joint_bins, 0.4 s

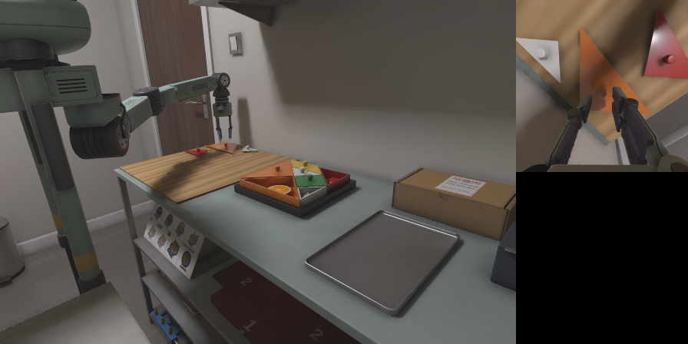R joints -52 98 87 51 85 98 132, 825 304 75, -1 -1 -100, -75 66 0, 34. Torso joints 620. Base. Camera 29 -857 369, 61 72 -33, 75 -66 -6

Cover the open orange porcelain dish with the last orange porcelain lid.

128 127 128 128 128 127 128 72 128 128 128 128
